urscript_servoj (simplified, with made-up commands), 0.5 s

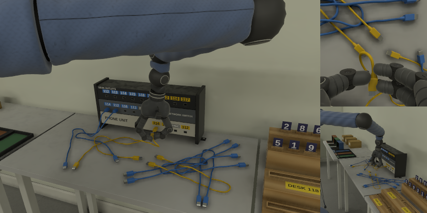R joints 93 57 -111 108 -66 2 27, 686 -349 83, -2 15 -99, -38 91 15, 5, tips 0 -16 158, 15 8 160, -15 15 160. Torso joints 721. Base. Camera -197 -680 624, 87 29 -39, 30 -95 -4
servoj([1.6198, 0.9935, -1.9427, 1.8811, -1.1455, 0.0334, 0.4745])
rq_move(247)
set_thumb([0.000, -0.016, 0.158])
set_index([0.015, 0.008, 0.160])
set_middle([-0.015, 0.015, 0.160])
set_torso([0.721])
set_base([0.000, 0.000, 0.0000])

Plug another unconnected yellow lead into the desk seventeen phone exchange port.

servoj([1.5530, 0.9586, -1.8776, 1.7511, -1.1130, 0.0021, 0.8357])
rq_move(255)
set_thumb([0.000, 0.004, 0.146])
set_index([0.015, -0.009, 0.150])
set_middle([-0.015, -0.003, 0.150])
set_torso([0.725])
set_base([0.000, 0.000, -0.0003])
